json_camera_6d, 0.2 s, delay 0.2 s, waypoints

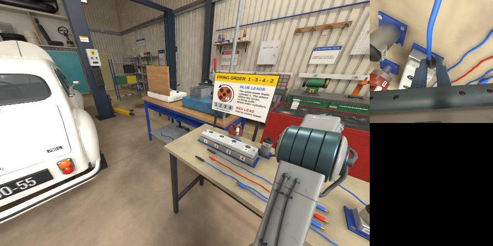R 485 158 628, -24 67 70, -26 65 -71, 14. Base. Camera 536, 0 -90 -43
{"arm": {"position": [0.485, 0.158, 0.628], "rotation": [0.937, 0.349, -0.016, -0.255, 0.653, -0.713], "gripper": 0.014}, "base": [0.000, 0.000, 0.000]}

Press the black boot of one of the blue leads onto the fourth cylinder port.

{"arm": {"position": [0.445, 0.105, 0.647], "rotation": [0.977, -0.202, 0.073, 0.195, 0.689, -0.698], "gripper": 0.000}, "base": [0.000, 0.000, 0.000]}
